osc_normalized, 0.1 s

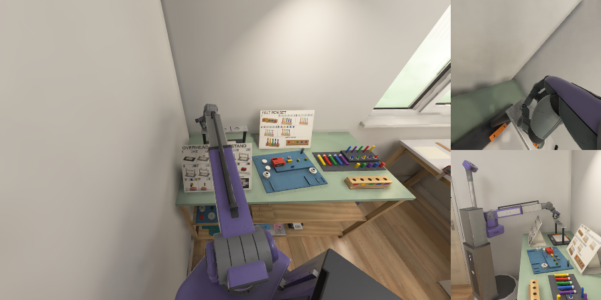R 702 -448 1036, 0 0 -100, 94 -33 0, 0, tips 18 38 104, 20 56 104, 7 33 70, -7 29 65, -16 31 56. Base. Head -49 44. Camera 11 108 1667, 48 -54 -69, -75 -66 0

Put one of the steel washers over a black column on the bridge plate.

[-0.002, 0.004, -0.014, 0.000, 0.000, 0.000, 1.00, 0.000, 0.000, 0.000, 0.000, 0.000, 0.000, 0.000, 0.000, 0.000, 0.000, 0.000, 0.000, 0.000, 0.000, 0.000, 0.000, 0.000, 0.000, 0.000, 0.000]
